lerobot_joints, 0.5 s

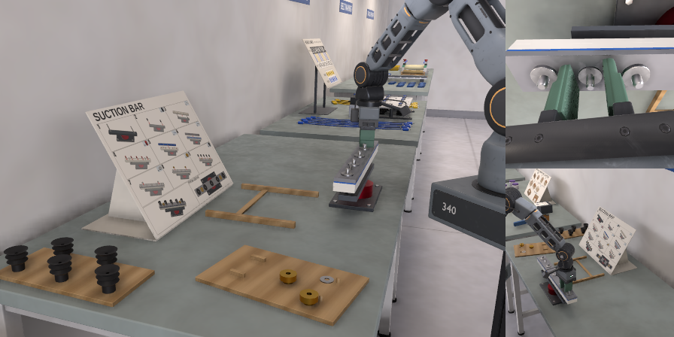R joints 90 34 101 0 45 126, 62 -469 124, 0 0 -100, 59 81 0, 29. Torso joints 541. Base. Camera 927 611 416, -41 -87 -27, -91 42 0
{"j1.pos": 89.7, "j2.pos": 34.0, "j3.pos": 100.9, "j4.pos": 0.1, "j5.pos": 44.9, "j6.pos": 126.2, "grip.pos": 31, "t1.pos": 540.6, "forward.pos": 0.0, "left.pos": 0.0, "turn_left.pos": 0.0}

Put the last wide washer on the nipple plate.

{"j1.pos": 88.5, "j2.pos": 29.6, "j3.pos": 102.7, "j4.pos": 0.1, "j5.pos": 47.7, "j6.pos": 124.5, "grip.pos": 38, "t1.pos": 540.5, "forward.pos": 0.0, "left.pos": -0.1, "turn_left.pos": 0.0}
